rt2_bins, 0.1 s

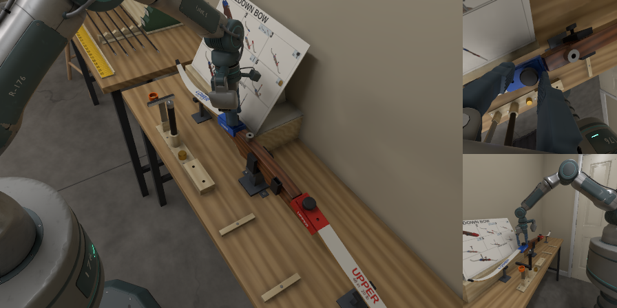R 571 305 171, 7 -19 -98, -38 -91 15, 45. Base. Camera 389 -381 843, 17 63 -76, 97 -23 3

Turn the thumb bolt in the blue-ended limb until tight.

0 132 128 128 126 137 172 127 128 128 128
